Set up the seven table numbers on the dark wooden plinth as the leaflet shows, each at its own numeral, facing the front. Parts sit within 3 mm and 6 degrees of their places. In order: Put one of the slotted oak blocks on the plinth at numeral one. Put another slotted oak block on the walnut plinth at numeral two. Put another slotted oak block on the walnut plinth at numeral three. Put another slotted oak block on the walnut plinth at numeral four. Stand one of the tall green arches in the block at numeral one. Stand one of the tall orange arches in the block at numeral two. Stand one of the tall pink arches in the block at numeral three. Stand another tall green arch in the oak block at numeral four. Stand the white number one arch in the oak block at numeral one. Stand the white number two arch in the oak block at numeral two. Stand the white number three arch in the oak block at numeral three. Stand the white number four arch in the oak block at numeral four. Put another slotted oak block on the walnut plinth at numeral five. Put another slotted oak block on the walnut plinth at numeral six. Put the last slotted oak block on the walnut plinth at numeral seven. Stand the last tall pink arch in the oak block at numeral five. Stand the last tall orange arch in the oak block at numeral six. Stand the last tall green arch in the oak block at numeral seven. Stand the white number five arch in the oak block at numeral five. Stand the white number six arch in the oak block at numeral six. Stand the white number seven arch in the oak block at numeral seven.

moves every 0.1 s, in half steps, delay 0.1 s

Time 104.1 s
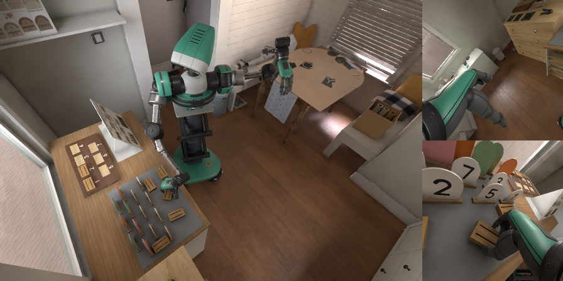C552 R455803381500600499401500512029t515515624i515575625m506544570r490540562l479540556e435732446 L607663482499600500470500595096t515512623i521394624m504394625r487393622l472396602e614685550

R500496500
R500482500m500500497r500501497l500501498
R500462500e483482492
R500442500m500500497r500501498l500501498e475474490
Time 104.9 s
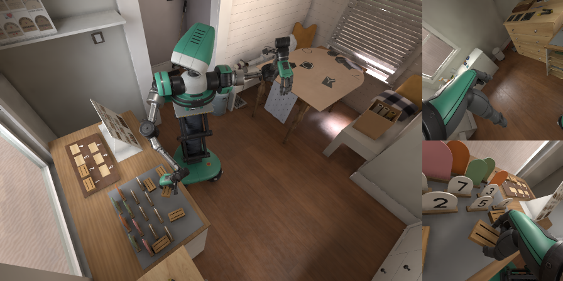C552 R454786382500600498401500513030t515515624i515575626m506544564r490541557l478542552e427726444 L607663482499600500470500595096t515512623i521394624m504394625r487393622l472396602e614685550

R419450534501492502500r499502499l500500499e398456517
R404470541501490502500e393466531
R401482542501490502500e400476541
R399490543503490501500
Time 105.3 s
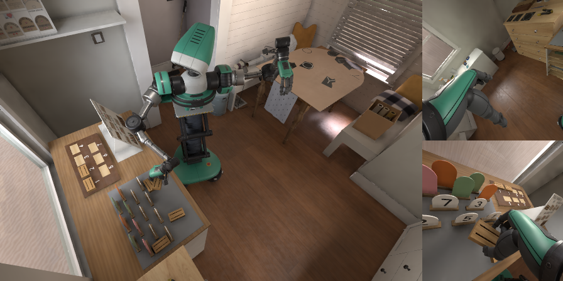C552 R439774388500600498400500507030t515515624i515575626m506545563r490543556l478542551e407718448 L607663482499600500470500595096t515512623i521394624m504394625r487393622l472396602e614685550

R398492542503490501500
R400496541501490502500
R401498542501490502500
R401502542501490502500
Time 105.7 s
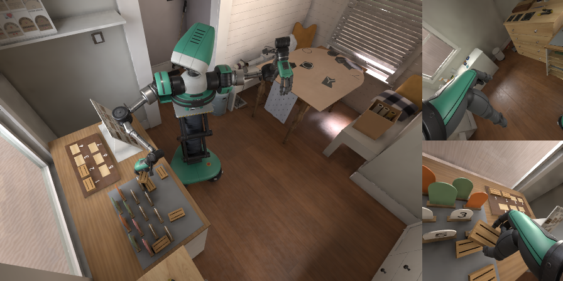C552 R417773398499600498400499499030t515515624i515575626m506545563r489543556l478542551e387713460 L607663482499600500470500595096t515512623i521394624m504394625r487393622l472396602e614685550

R401506542502492504500
R401510542501492502500
R402514542501490502500
R404524541499490503500
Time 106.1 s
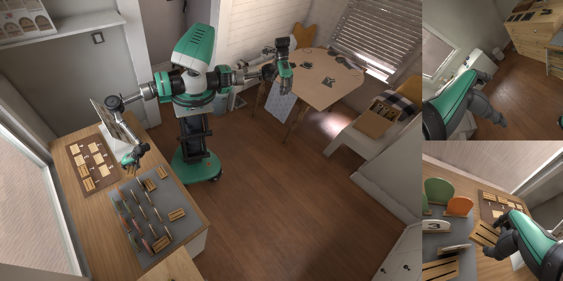C552 R395774407498600499400497492030t515515624i515575626m506545563r489543556l478542551e373706476 L607663482499600500470500595096t515512623i521394624m504394625r487393622l472396602e614685550

R410536538499490503500
R427550532500492500500
R447558523500496500500
R472550511
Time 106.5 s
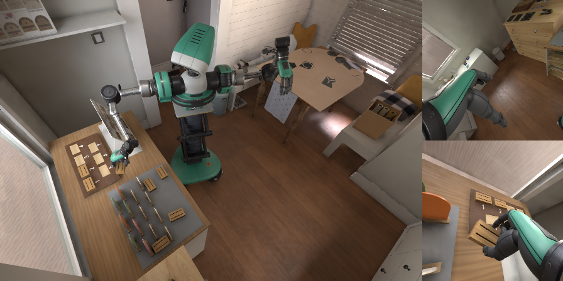C552 R376782415497600498401496484030t515515624i515575626m506545563r489543556l478542551e367700489 L607663482499600500470500595096t515512623i521394624m504394625r487393622l472396602e614685550

R491536504
R498518501
R500504500
hold
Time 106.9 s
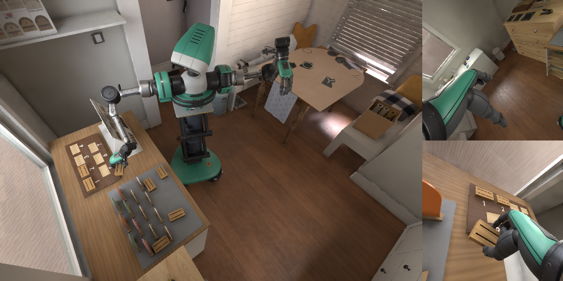C552 R372791417496600499401496484030t515515624i515575626m506545563r489543556l478542551e368701488 L607663482499600500470500595096t515512623i521394624m504394625r487393622l472396602e614685550

R500498500498498501500
hold
R500498500500500500500
hold
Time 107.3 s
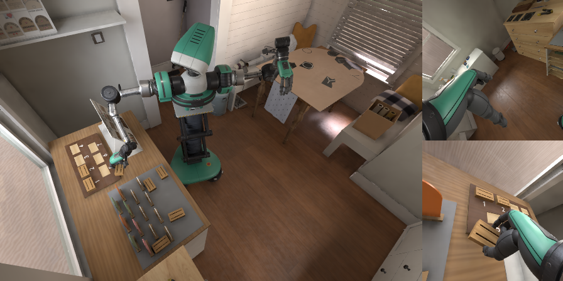C552 R372791417496600498402496483030t515515624i515575626m506545563r489543556l478542551e368701489 L607663482499600500470500595096t515512623i521394624m504394625r487393622l472396602e614685550

B499500501
B491497511
B477493528
B466489543
R493496514 B462488549
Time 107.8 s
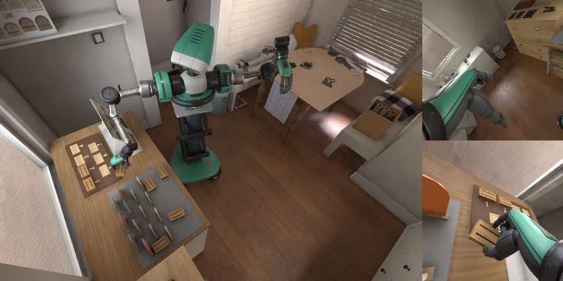C552 R375791415496600498402496479030t515515624i515575626m506545563r489543556l478542551e367701488 L607664489499600501466499594096t515512623i521394624m504394625r487393622l472396602e610685559

B465489545
B476493531
hold
hold
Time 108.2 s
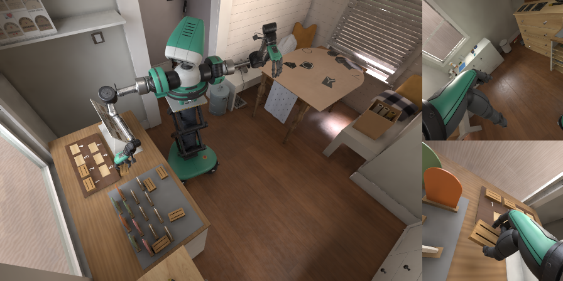C552 R380790417497600496406496467030t515515624i515575626m506545563r489543556l478542551e365701485 L600661521500600499455501589096t515512623i521394624m504394625r487393622l472396602e598685586

hold
hold
hold
hold
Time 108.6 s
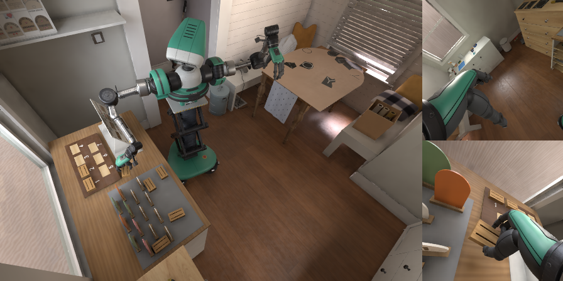C552 R382791414496600498406496467030t515515624i515575626m506545563r489543556l478542551e365701484 L603663517499600500454499589096t515512623i521394624m504394625r487393622l472396602e597685586

hold
hold
hold
hold
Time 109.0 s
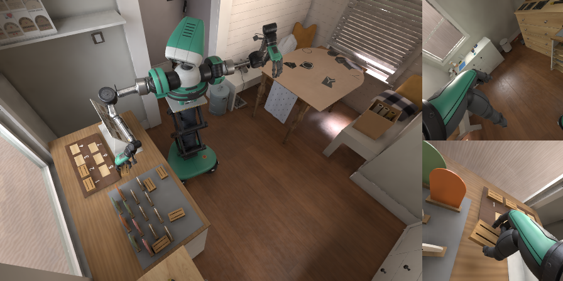C552 R381791415497600497406496467030t515515624i515575626m506545563r489543556l478542551e365701485 L601662519499600500454500589096t515512623i521394624m504394625r487393622l472396602e597685587

R499480502
R493460504
R481440505500498500500
R467428507500496500500
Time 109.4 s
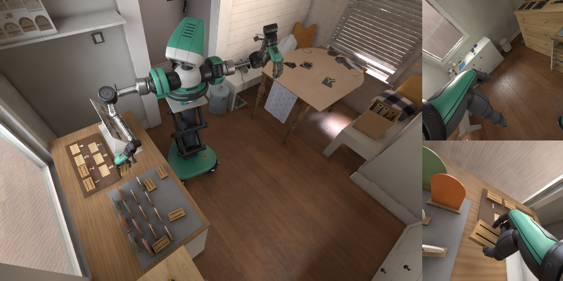C552 R381787415497600497406496467030t515515624i515575626m506545563r489543556l478542551e364699486 L602663519499600500454500589096t515512623i521394624m504394625r487393622l472396602e597685586

R445428511500494500500
R426436517501492502500
R412450520501492502500
R406464522500492500500
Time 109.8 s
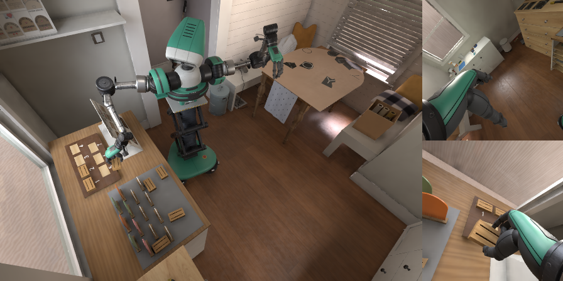C552 R370772417496600497407495463030t515515624i515575626m506545563r489543556l478542551e360690498 L602663518499600500454500589096t515512623i521394624m504394625r487393622l472396602e597685586

R403474523498490501500
R403478523499490502500e497476557
R401484523499490502500
R401490523499490502500
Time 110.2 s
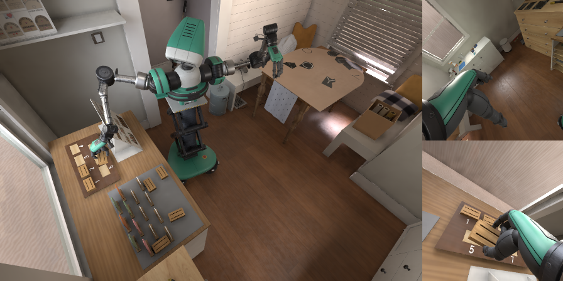C552 R349766423495600496410494456030t515515624i515575626m506545563r489543556l478542551e359682511 L602663519499600500454500589096t515512623i521394624m504394625r487393622l472396602e597685586

R399492524499490502500
R399496524500490500500
R399500524500492500500
R401504523499492502500
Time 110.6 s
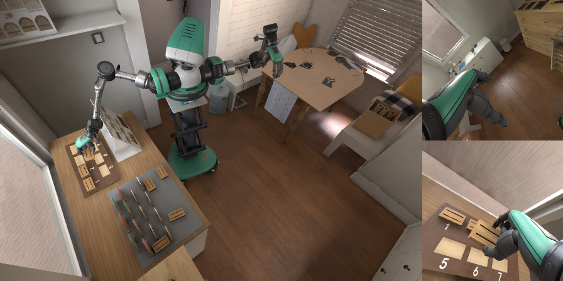C552 R326764428495600496414493449030t515515624i515575626m506545563r489543556l478542551e359679518 L602663519499600500454500589096t515512623i521394624m504394625r487393622l472396602e597685586

R401510523499490502500
R403520523499490502500
R412538520499492502500
R426558517499494502500
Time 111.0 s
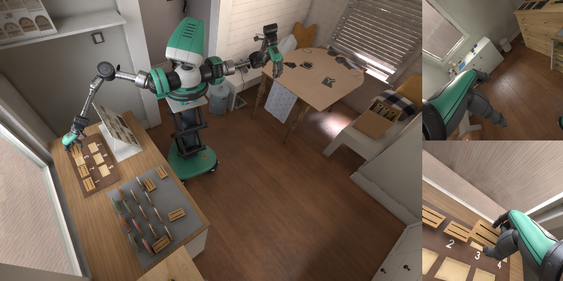C552 R304767433494600495418492443030t515515624i515575626m506545563r489543556l478542551e359681518 L602663519499600500454500589096t515512623i521394624m504394625r487393622l472396602e597685586

R453578509499496502500
R480592503
R496592501e498548457
R502580499e501546465
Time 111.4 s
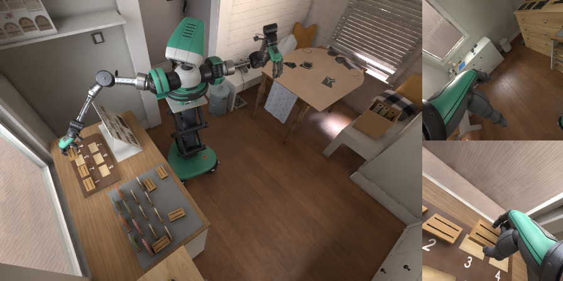C552 R293783436493600494420491440030t515515624i515575626m506545563r489543556l478542551e357689509 L601662519499600500454500589096t515512623i521394624m504394625r487393622l472396602e597685586

R504556499
R502534499
R500516500
hold
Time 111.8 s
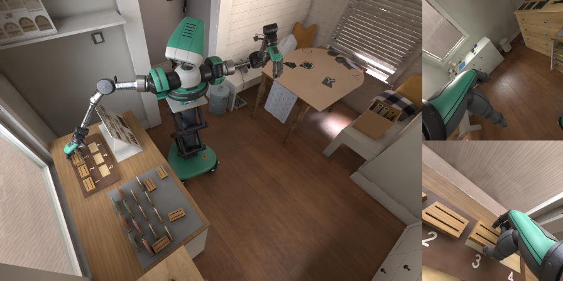C552 R293796436493600494420491440030t515515624i515575626m506545563r489543556l478542551e358697503 L602663519499600500454500589096t515512623i521394624m504394625r487393622l472396602e597685586

hold
hold
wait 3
R500502500
R501506502
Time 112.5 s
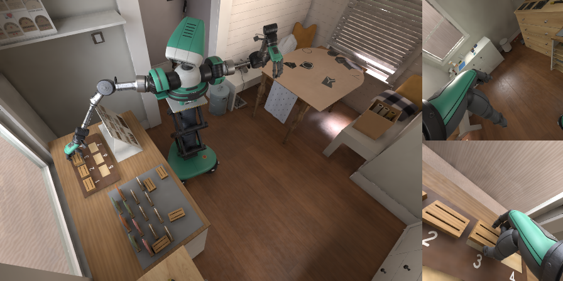C552 R293797436493600494420491440030t515515624i515575626m506545563r489543556l478542551e358697503 L602663519499600500454500589096t515512623i521394624m504394625r487393622l472396602e597685586

R501508504500498500500
R502510506
R502510506
R501510504
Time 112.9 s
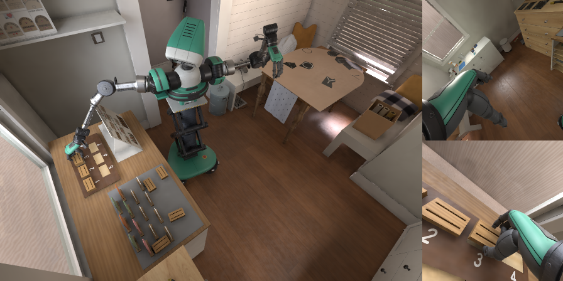C552 R293799436493600494421491440030t515515624i515575626m506545563r489543556l478542551e358698503 L602663519499600500454500589096t515512623i521394624m504394625r487393622l472396602e597685586

R500508500
R499506502
R497502505
R500500506
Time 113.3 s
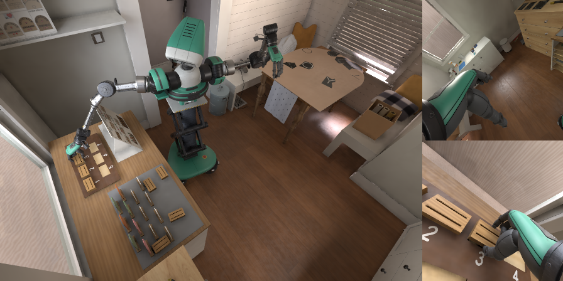C552 R294801437493600494421491440030t515515624i515575626m506545563r489543556l478542551e358699502 L602663519499600500454500589096t515512623i521394624m504394625r487393622l472396602e597685586

R504500507
R504498505501500498500
R502500501504500493500e510488470
R498506501508500492500
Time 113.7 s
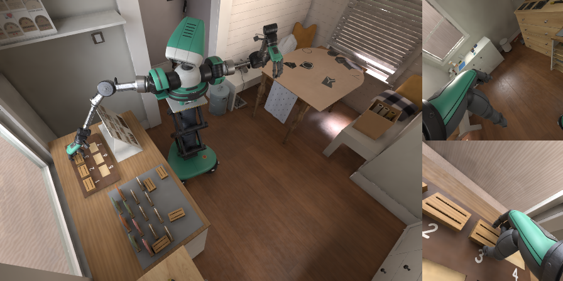C552 R294801438494600494421492440030t515515624i515575626m506545563r489543556l478542551e358699503 L602663519499600500454500589096t515512623i521394624m504394625r487393622l472396602e597685586

R497508497508500492500t500511499i501486497e507510479
R499504496504500493500e503510489
hold
hold
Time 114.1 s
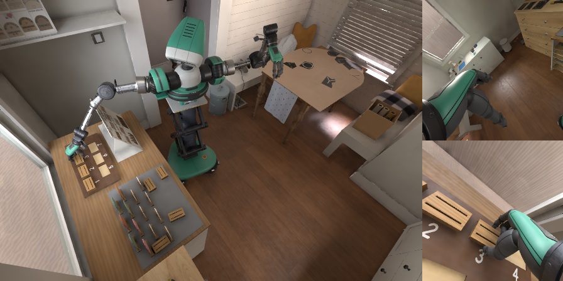C552 R293802438500600499420499440030t515515624i515575625m506545563r489543556l478542551e359700498 L602663518499600500454500589096t515512623i521394624m504394625r487393622l472396602e597685586

R502500499502500499500
hold
hold
hold
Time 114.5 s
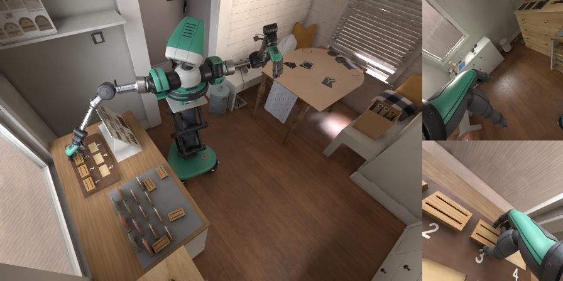C552 R293802438500600499420500440030t515515624i514575625m506545563r489543556l478542551e359700498 L602663519499600500454500589096t515512623i521394624m504394625r487393622l472396602e597685586

Rt501506499i501493499
Rt501500500i500499500
Rt500499500i500501500
R500500500t500498500i500501500
Rt500498500i500502500
Rt500497500i500502500
Rt500492500i500509500m500499504r500498504l500499503
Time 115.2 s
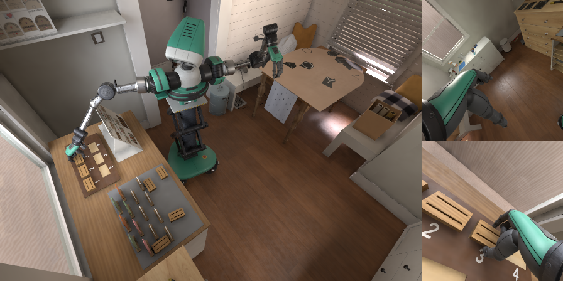C552 R294802438500600499420500440033t515513624i514578625m506545563r489543556l478542551e359700498 L602663519499600500454500589096t515512623i521394624m504394625r487393622l472396602e597685586

Rt500494500m500498507
Rm500498508r500498507l501498506
Ri501502500m500500506r500500504l501499503
Rm500501504r500500504
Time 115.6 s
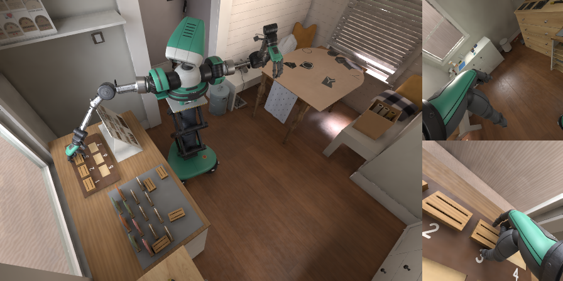C552 R294802438500600499420500440043t515507624i514586625m506543569r490541560l478540554e359700498 L602663519499600500454500589096t515512623i521394624m504394625r487393622l472396602e597685586

Rm500501503l500500502
Rr500500502
Rr500500502
Rl501500502
R501492502r500499501
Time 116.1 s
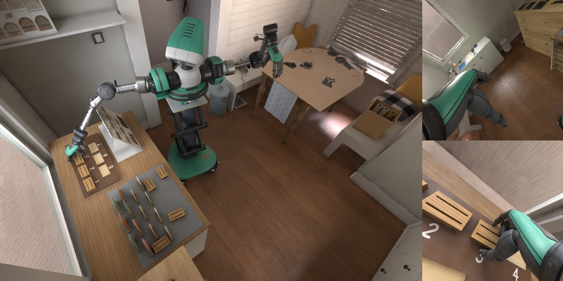C552 R294802438500600499420500440044t515506624i515586625m506544574r490541565l478540558e359700498 L602663519499600500454500589096t515512623i521394624m504394625r487393622l472396602e597685586

R501476502
R507462496500498500500r500499501
R520454490500492500500
R540452479499484498500
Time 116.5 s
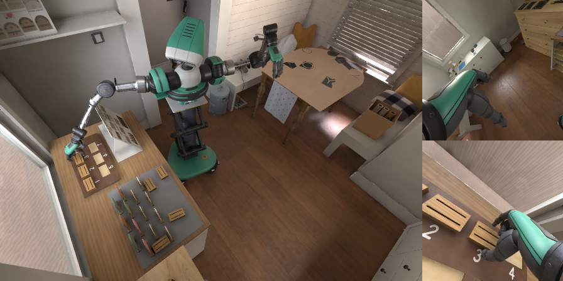C552 R294797437500600499421500439044t515506624i515586625m506544574r490540566l479539559e359696500 L602663519499600500454500589096t515512623i521394624m504394625r487393622l472396602e597685586

R565454465499474498500
R581458457500468500500
R585460456500468500500
R587460455499468498500
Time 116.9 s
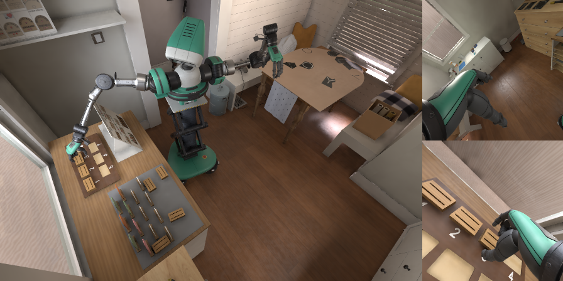C552 R306787431500600499432499426044t515506624i515587625m506544574r490540566l479540559e358687505 L602663519499600500454500589096t515512623i521394624m504394625r487393622l472396602e597685586

R587460455499466498500
R585462456499466498500
R587462455499466498500
R587460455499468498500
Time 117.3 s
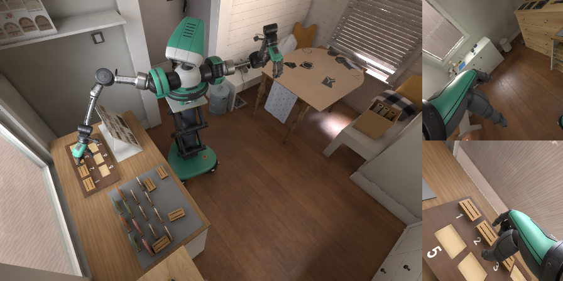C552 R325779421500600499453499412044t515506624i515587625m506544574r490540566l479540559e359683508 L602663519499600500454500589096t515512623i521394624m504394625r487393622l472396602e597685586

R585462454501468498500
R579464457501468498500
R572468461499472498500
R558474469499478498500
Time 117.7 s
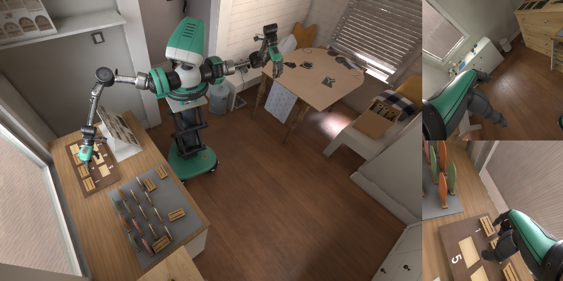C552 R343770411501600500475500403044t515506624i515587625m506544574r490540566l479540559e359684508 L602663519499600500454500589096t515512623i521394624m504394625r487393622l472396602e597685586

R540482479499484498500
R524490489500490500500
hold
hold
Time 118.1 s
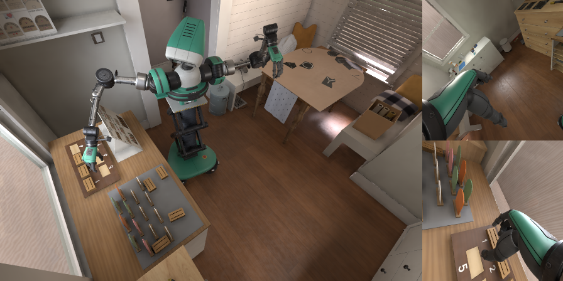C552 R352766406501600500488500401044t515506624i515587625m506544574r490540566l479540559e359685507 L602663519499600500454500589096t515512623i521394624m504394625r487393622l472396602e597685586

hold
B501500500
B505501500
B510502500
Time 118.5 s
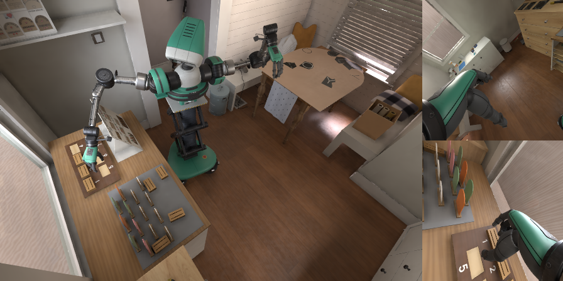C552 R353766406501600500488500401044t515506624i515587625m506544574r490540566l479540559e359685507 L602662519499600500454500589096t515512623i521394624m504394625r487393622l472396602e597685586

B516503500
B522504501
B527505501
R503500495 B531505500
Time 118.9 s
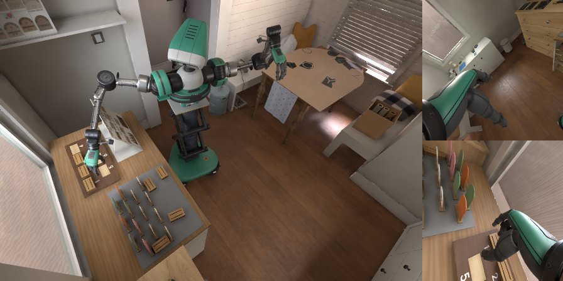C552 R358766399501600500488500401044t515506624i515587625m506544574r490540566l479540559e363685501 L607662513499600500454500589096t515512623i521394624m504394625r487393622l472396602e602685581

B535506500
B539507501
B541508501
B543508501
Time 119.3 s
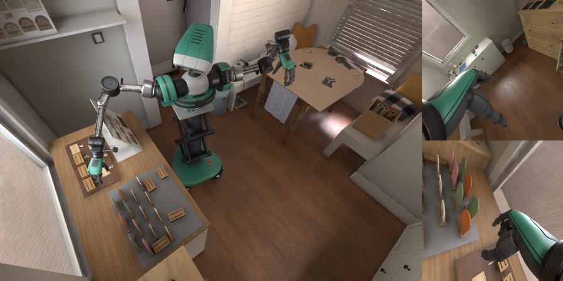C552 R368766386501600500488500401044t515506624i515587625m506544574r490540566l479540559e372685489 L616662500499600500454500589096t515512623i521394624m504394625r487393622l472396602e611685569

B545508500
B546508500
B546508501
B545508501
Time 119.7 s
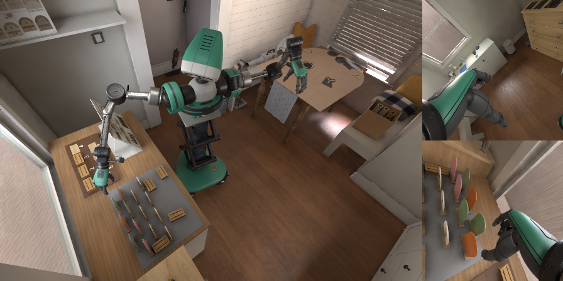C552 R381766370501600500489500401044t515506624i515587625m506544574r490540566l479540559e385685473 L629663484499600500454500589096t515512623i521394624m504394625r487393622l472396602e623685554

B543508501
B541507501
B538506500
B534506500
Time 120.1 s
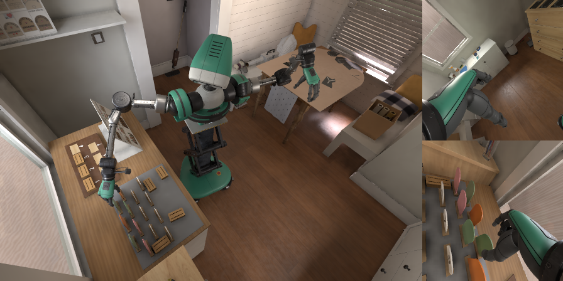C552 R393766354501600500489500401044t515506624i515587625m506544574r490540566l479540559e397685457 L641663469499600500454500589096t515512623i521394624m504394625r487393622l472396602e635685539

B530506501
B525505501
B520504500
B515502500
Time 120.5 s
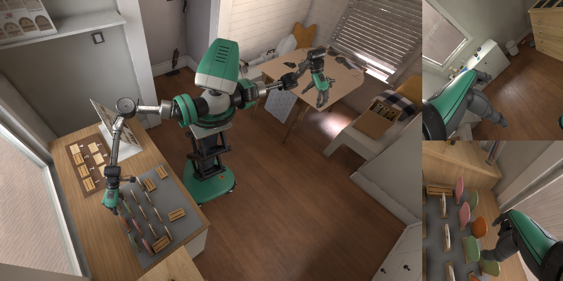C552 R401766344501600500489500401044t515506624i515587625m506544574r490540566l479540559e405685447 L649663459499600500454499589096t515512623i521394624m504394625r487393622l472396602e643685528

B510501500
hold
hold
hold
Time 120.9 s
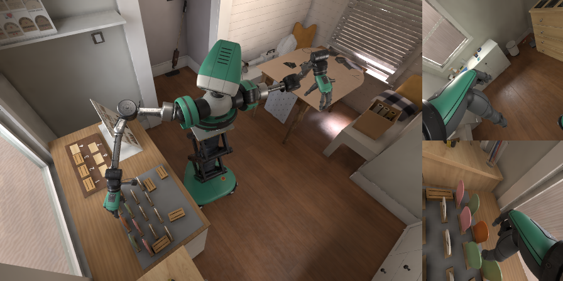C552 R403766341501600500489500401044t515506624i515587625m506544574r490540566l479540559e408685443 L651663456499600500454499589096t515512623i521394624m504394625r487393622l472396602e646685524

hold
hold
hold
hold
